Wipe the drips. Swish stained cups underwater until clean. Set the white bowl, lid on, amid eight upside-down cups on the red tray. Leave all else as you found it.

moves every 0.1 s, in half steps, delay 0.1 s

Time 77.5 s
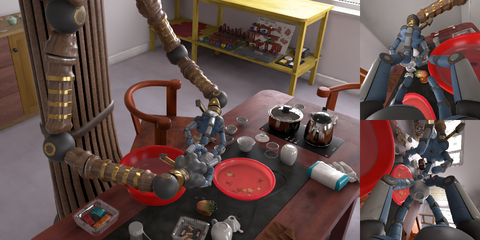C532 R529732550553527580577446467051t500465678i533500678m500536679r462500678e396707536 L524731571473528408406473519072t500546679i545500679m500454679r454500679e497698728

R545524523465516504500 L500522537527488482500
R544524521465516506500 L497520536528488484500
R543522524466514508500 L497520536529488486500
R543522524466512510500 L500522537532488487500
R542522522466510513500 L501522534532490487500
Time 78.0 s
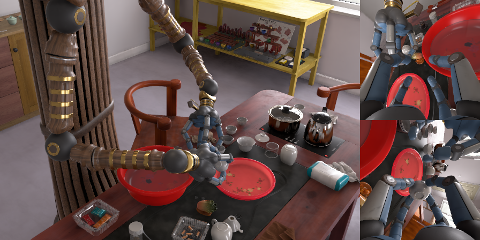C532 R542739556560553560576440476051t500465678i533500678m500536679r462500678e397708538 L524739582489554416401485503072t500546679i545500679m500454679r454500679e505688740

R544520521467508514500e553508520 L502522531531492489500
R541520520472506516500e561512534 L503520530530494492500
R534520520477504516500e556502510 L503516526527496494500
R527516515478502515500 L501514522523496496500
R526514513481502515500 L497514520521498497500
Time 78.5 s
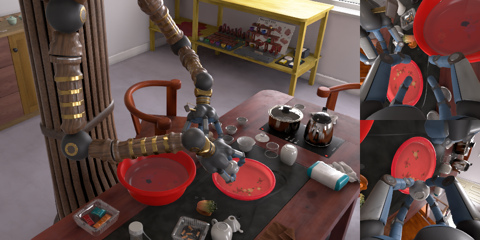C532 R553746560554574541583446488051t500465678i533500678m500536679r462500678e410709541 L526745591499574433400493494072t500546679i545500679m500454679r454500679e501691739

R526514513483500514500 L497514520524500498500
R529514514483498514500 L500514521524500498500
R531514514481496515500 L501514522524500498500
R532516516480494518500 L500516525525500500500
R535518517481492520500 L501518527527502499500
